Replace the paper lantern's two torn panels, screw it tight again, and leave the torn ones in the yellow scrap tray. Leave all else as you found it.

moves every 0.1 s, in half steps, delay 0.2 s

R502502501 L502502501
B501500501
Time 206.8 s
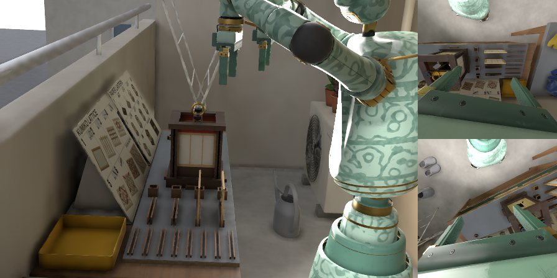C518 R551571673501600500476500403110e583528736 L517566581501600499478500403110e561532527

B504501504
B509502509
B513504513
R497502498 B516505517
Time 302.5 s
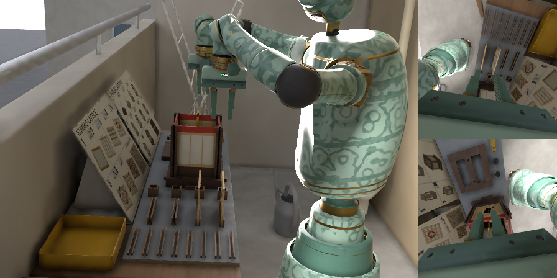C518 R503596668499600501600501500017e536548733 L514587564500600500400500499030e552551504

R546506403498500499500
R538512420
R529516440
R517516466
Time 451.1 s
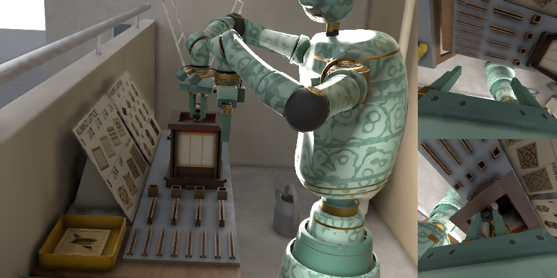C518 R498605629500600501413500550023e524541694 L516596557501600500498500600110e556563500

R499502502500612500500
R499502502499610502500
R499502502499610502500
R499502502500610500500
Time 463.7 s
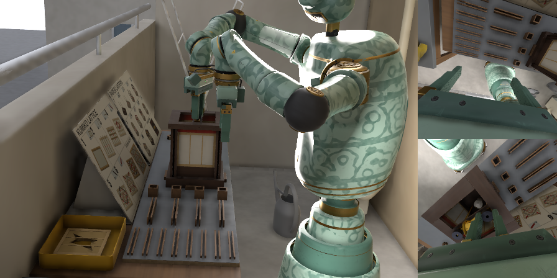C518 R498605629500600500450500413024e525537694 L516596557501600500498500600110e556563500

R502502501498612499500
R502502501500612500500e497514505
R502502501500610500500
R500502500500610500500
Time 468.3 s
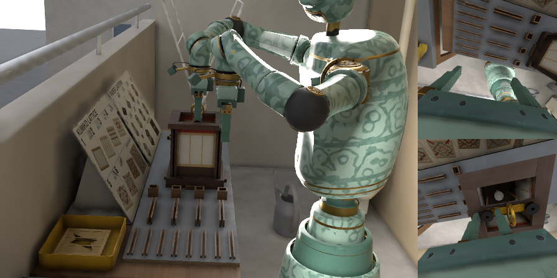C518 R498606629500600500485500599034e523543695 L516596557501600500498500600110e556563500

R500502500500388500500
R502500501500388500500
R500500500500390500500
R501502498500390500500
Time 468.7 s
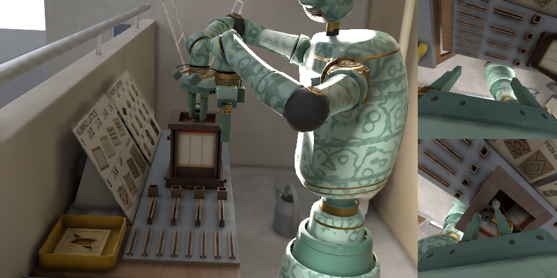C518 R498605629500600500417500556034e524540695 L516596557501600500498500600110e556563500

R503502499500388500500
R502502501500388500500
R502502501500390500500
R500502500500390500500
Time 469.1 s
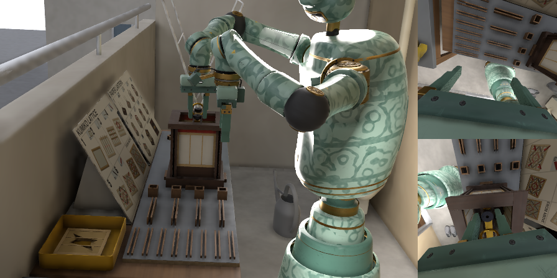C518 R498605629500600500403500476034e525539694 L516596557501600500498500600110e556563500

R500502500500388500500
R502500501500388500500
R502500501502390501500
R500502500501390503500
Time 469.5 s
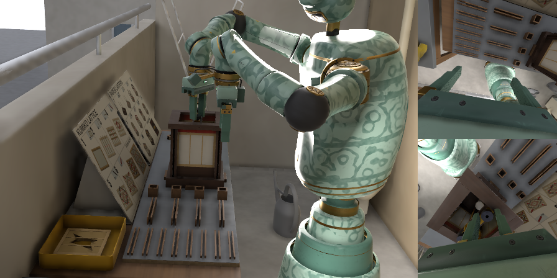C518 R498606629500600500453500412034e525537694 L516596557501600500498500600110e556563500

R501502498500396500488
R502502501500434500500
R502500501500482500500
R502502501500540500500
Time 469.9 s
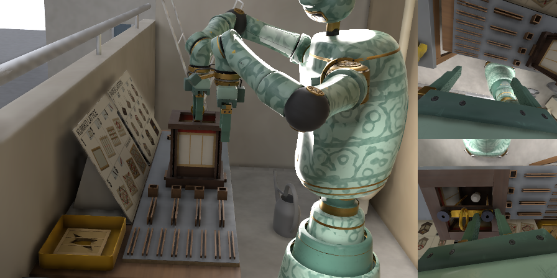C518 R498605629500600500528500404025e525536694 L516596557501600500498500600110e556563500

R500502500500588500500
R500502500500608500496
R500502500500612500500
R502502501498612499500
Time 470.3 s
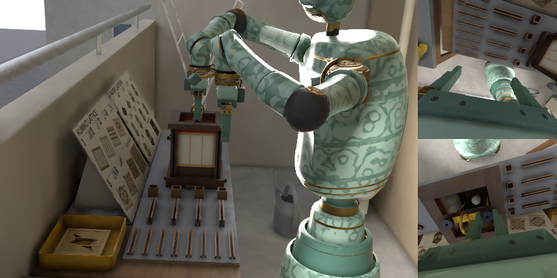C518 R498605629500600500490500401024e525536694 L516596557501600500498500600110e556563500

R502502501498610499500
R502502501500610500500
R500502500500612500500
R500502500500612500500
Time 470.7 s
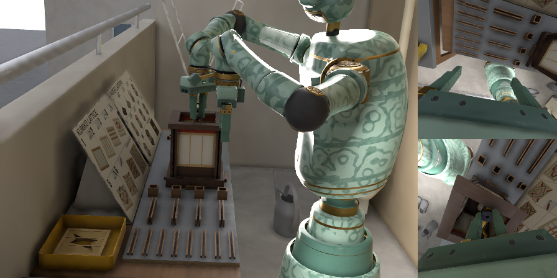C518 R498606629500600500419500441024e525537694 L516596557501600500498500600110e556563500

R500502500500612500500e497514505
R500502500500612500500
R500502500499610502500
R500502500499610502500
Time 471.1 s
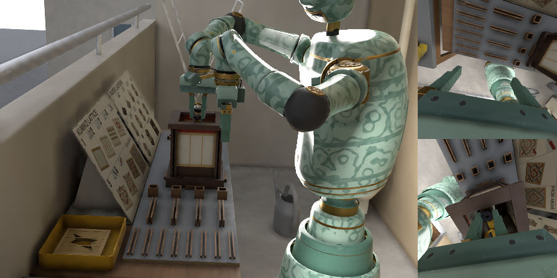C518 R498606629500600501402500521023e524539694 L516596557501600500498500600110e556563500

R500502500500612500500
R500502500498612499500
R500502500500612500500
R500502500500612500500
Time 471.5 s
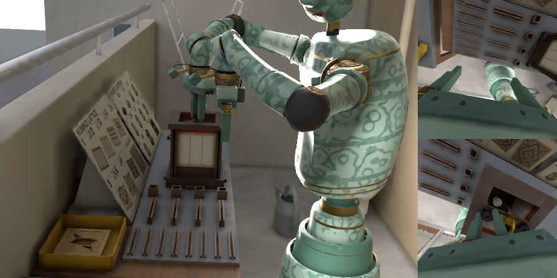C518 R498606629500600501450500586024e524541695 L516596557501600500498500600110e556563500

R500502500500610500500
R499502502499610502500
R499502502499612502500
R499502502500612500500
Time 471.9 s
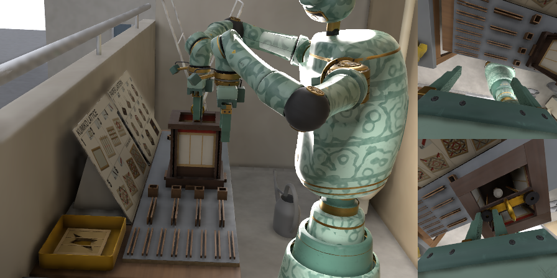C518 R498606629500600500530500595023e523544695 L516596557501600500498500600110e556563500

R499502502498610499500
R499502502498612499500
R501502503500612500500
R501502503500612500500
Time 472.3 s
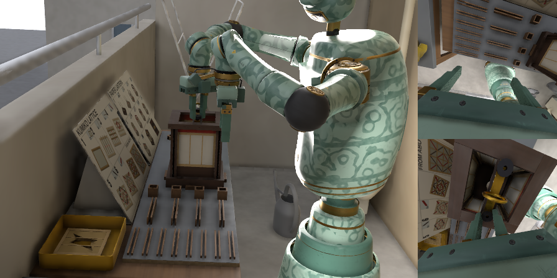C518 R498606629500600500591500542024e523547696 L516596557501600500498500600110e557563500

R501502503500604500500
R501502503500566500500
hold
hold
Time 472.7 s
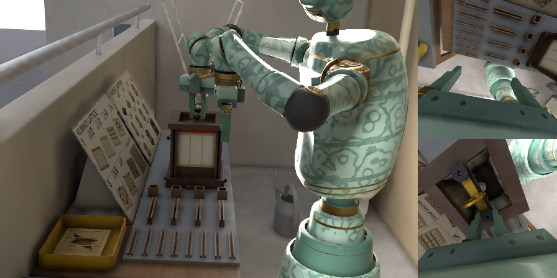C518 R498606629500600500594500467023e522550696 L516596557501600500498500600110e557563500

hold
R501502503500502500510
R501502503500496500500
R502502501500454500500
R503500499500410500500
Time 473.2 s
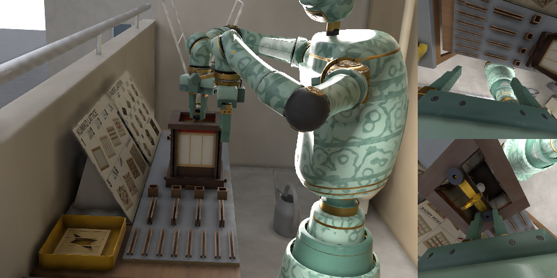C518 R498606629500600500592500462029e522550697 L516596557501600500498500600110e556563500

R501500498500392500500
R500500500502390501500
R500502500502390501500
R503502499500388500500
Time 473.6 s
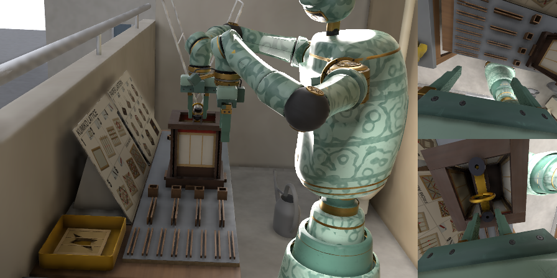C518 R498606629500600500599500515033e522548696 L516596557501600500498500600110e556563500

R503500499500388500500
R502500501500390500500
R500502500500390500500
R502502501500390500500
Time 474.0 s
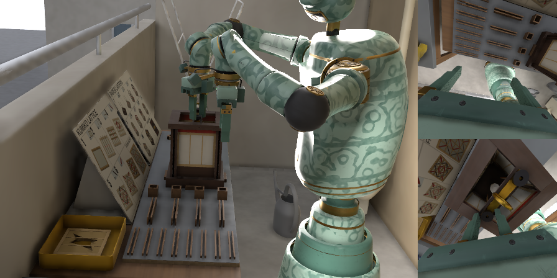C518 R498606629500600500555500583033e523544696 L516596557501600500498500600110e556563500

R500500500499388502500
R502500501501388503500
R502502501502388501500
R500502500500388500500
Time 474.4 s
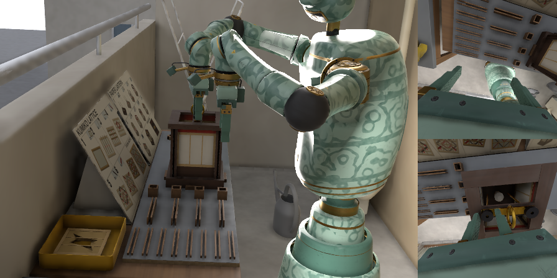C518 R498606629500600500476500597033e524542695 L516596557501600500498500600110e556563500

R500502500500390500500
R502502501500390500500
R503502499500390500500
R500500500500388500500
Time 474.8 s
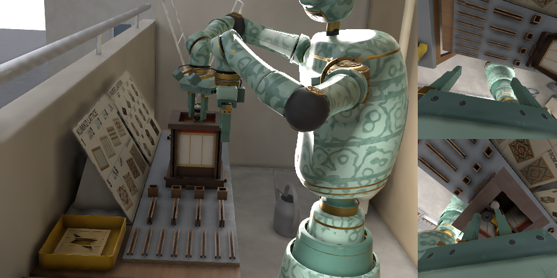C518 R497606629500600500412500547033e524540695 L516596557501600500498500600110e556563500

R500500500500388500500
R500502500500390500500
R502502501502390501500
R502502501502390501500
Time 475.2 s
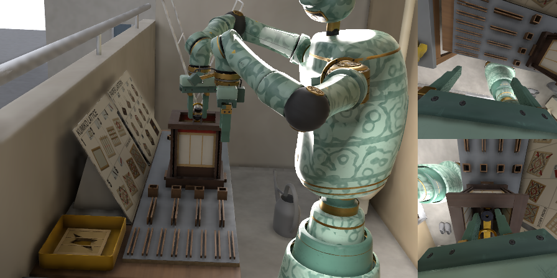C518 R498605629500600500406500466033e525538694 L516596557501600500498500600110e556563500

R503502499500388500500
R501502498500388500500
R500500500500388500500
R500500500500396500484
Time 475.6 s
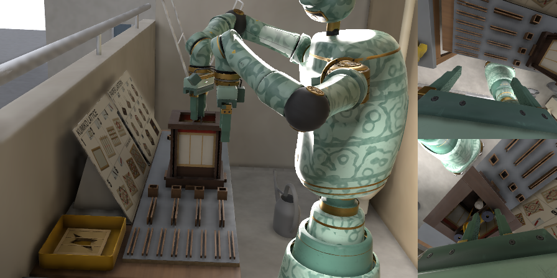C518 R498606629500600500462500407033e525537694 L516596557501600500498500600110e556563500

R502502501500434500500
R502502501500482500500
R502502501500538500500
R502502501500582500500
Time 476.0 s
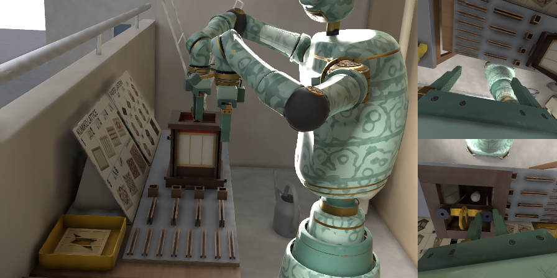C518 R498606629500600499531499405025e525536694 L516596557501600500498500600110e556563500

R502502501500600500490
R502502501500602500500
R502502501500602500500
R502502501500604500500
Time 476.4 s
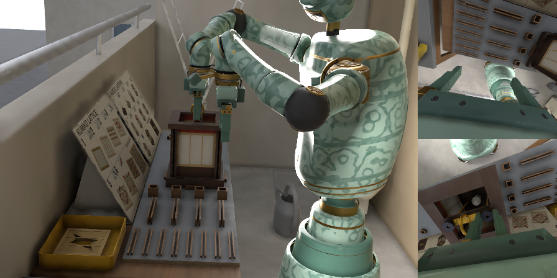C518 R498606629500600500483500401024e525536694 L516596557501600500498500600110e556563500

R502502501498604499500
R502502501498602499500
R500502500500602500500e498510503
R500502500500602500500
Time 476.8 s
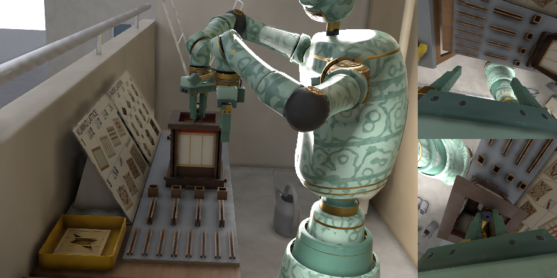C518 R498606629500600500419500442024e525537694 L516596557501600500498500600110e556563500

R500502500500604500500
R500502500500604500500
R500502500498602499500
R500502500498602499500
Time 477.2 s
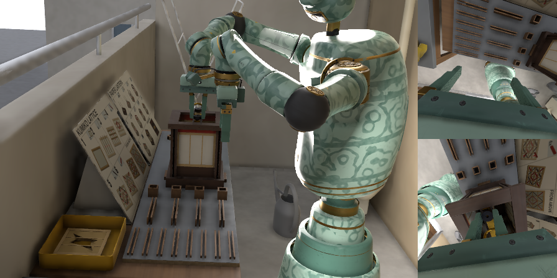C518 R498606629500600500401500515024e524539694 L516596557501600500498500600110e556563500

R500502500500602500500
R500502500500602500500
R500502500500604500500
R500502500500604500500
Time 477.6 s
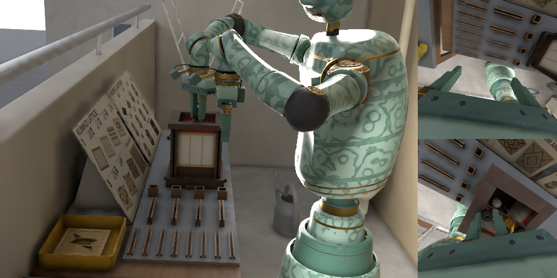C518 R498606629500600500439500579024e524541695 L516596557501600500498500600110e556563500

R500502500499602502500
R500502500500602500500
R499502502500602500500
R499502502500600500500
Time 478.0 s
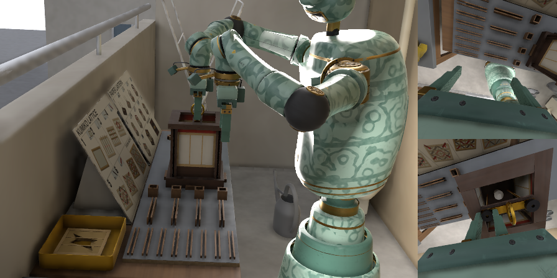C518 R498606629500600500512500599024e523543695 L516596557501600500498500600110e556563500

R499502502500584500500
R499502502500564500500
R499502502500546500500
R502502501500534500500
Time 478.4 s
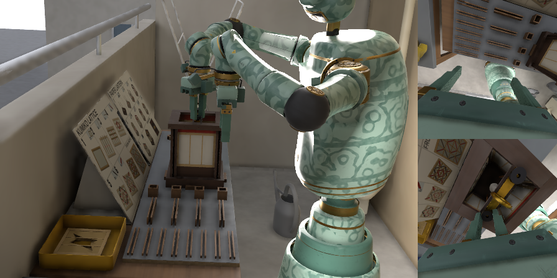C518 R498606629500600500573500568024e523545695 L516596557501600500498500600110e556563500

R502502501499518502500
hold
R502502501500502500500
hold
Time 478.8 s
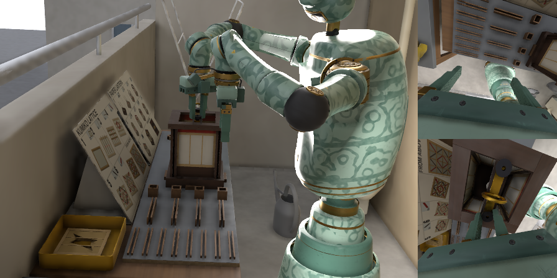C518 R498606629500600500587500548025e523546696 L516596557501600500498500600110e556563500

R500502500500506500500
R500502500500526500500
R503502499500546500500
R501502498500554500500
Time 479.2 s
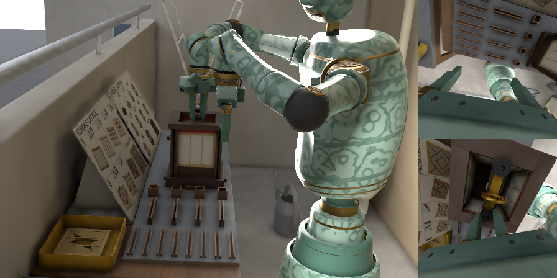C518 R498606629500600500589500545025e523546696 L516596557501600500498500600110e556563500

R500502500498552499500
R500502500500542500500
R502502501500530500500
R500502500500518500500
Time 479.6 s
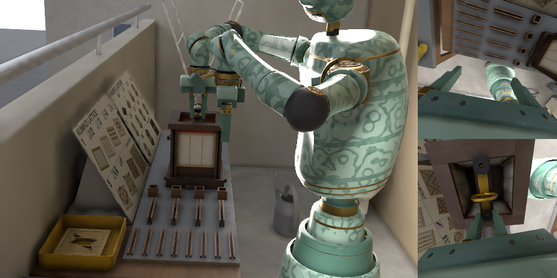C518 R498606629500600500600500509023e523547696 L516596557501600500498500600110e556563500

R500502500500508500504
hold
hold
hold
hold
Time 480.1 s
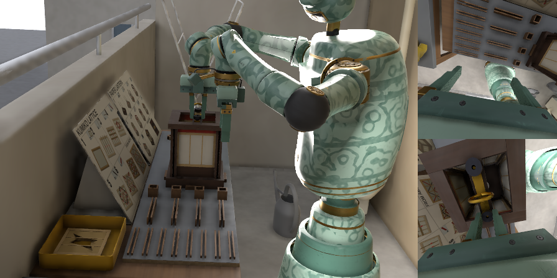C518 R498606629500600500600500499023e522548696 L516596557501600500498500600110e556563500

R500502500500502500515
hold
hold
hold
hold
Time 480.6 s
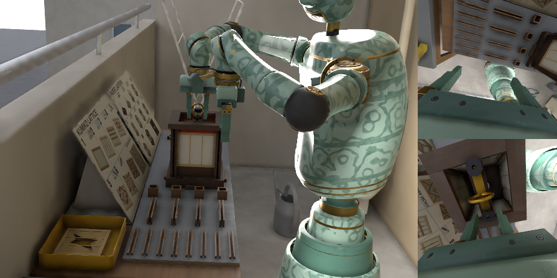C518 R497606629500600500600500498038e522548696 L516596557501600500498500600110e556563500

hold
R502488501
R503474502
R505454508
R510442518500500500540
R519448541500500500540
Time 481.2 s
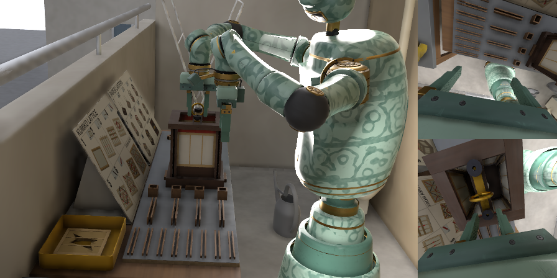C518 R498603629500600500600500498038e523546696 L516596557501600500498500600110e556563500

R528464563500500500540
R534478579500500500535e520494580
R539488590e527500591
R541494595
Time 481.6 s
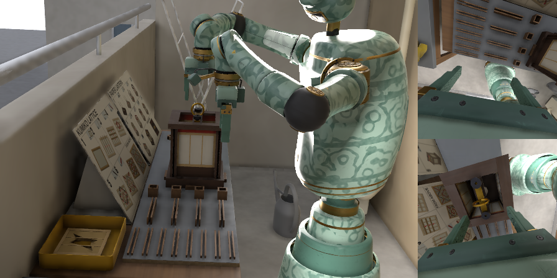C518 R501592637500600500600500498084e526539705 L516596557501600500498500600110e556563500

R542492594
R542492594
R542494594
R543494595
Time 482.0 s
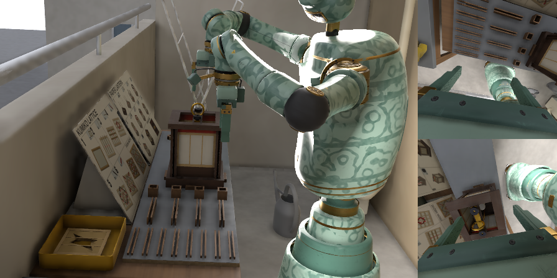C518 R510589657500600499600500498110e533539725 L516596557501600500498500600110e556563500

R543492595
R539492590
R537494583
R527498561
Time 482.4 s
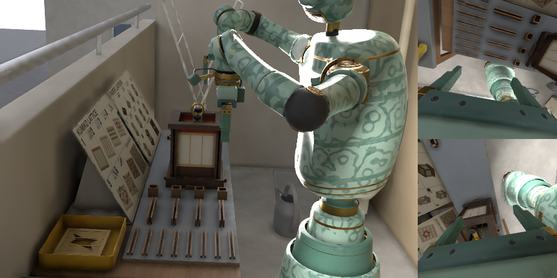C518 R519587676500600499600500498110e547540743 L516596557501600500498500600110e556563500

R517500537
R508502517
hold
R502502501502500501500
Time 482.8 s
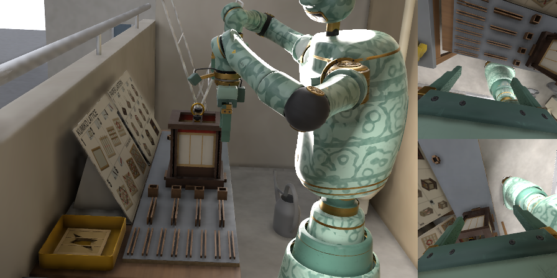C518 R525586690500600499600500498110e558542753 L517596557501600500498500600110e556563500

hold
hold
hold
hold
